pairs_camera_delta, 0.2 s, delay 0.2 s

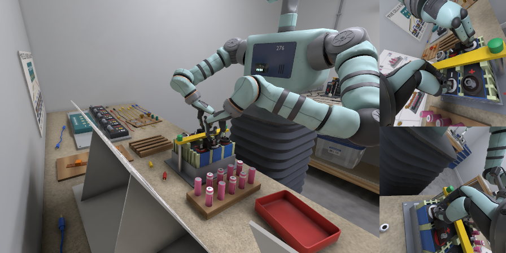R 64 5 745, -2 94 34, 96 11 -25, 1, tips 13 29 104, 15 49 105, 6 37 55. L 81 45 636, -1 94 34, 96 10 -26, 1, tips 13 -30 104, 13 -50 105, 6 -37 54. Base. Camera 378, 2 -94 -34

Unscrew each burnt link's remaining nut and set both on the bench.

R: position x=+0 y=-1 z=-1 rotation rx=+0.2 ry=-14.2 rz=-5.3 grip=-1 thumb thumb_x=+0 thumb_y=-1 thumb_z=+0 index index_x=+1 index_y=+1 index_z=+0 middle middle_x=+0 middle_y=+0 middle_z=+0 | L: position x=+0 y=+0 z=+0 rotation rx=+0.2 ry=-14.2 rz=-4.9 grip=+1 thumb thumb_x=+0 thumb_y=+1 thumb_z=+0 index index_x=+0 index_y=-1 index_z=+0 middle middle_x=+0 middle_y=+0 middle_z=+1 | base forward=+0 left=+0 turn_left=+0.0
